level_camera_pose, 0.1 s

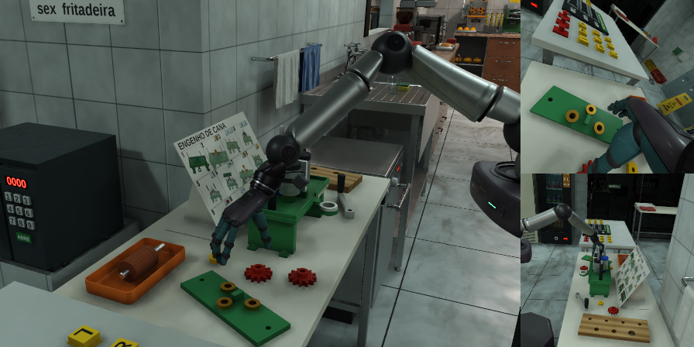R -26 535 963, 3 100 -3, -84 1 -55, 96, tips 15 -13 123, 21 106 124, 4 107 125, -13 106 122, -28 104 102. Base. Camera 1380, 0 34 94, 100 -1 0
R493634491503600497416501445096t500500500i500500500m500500500r500500500l500500500 B500500500

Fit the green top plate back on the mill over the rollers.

R490645479506600494422501437096m500499500l500501500
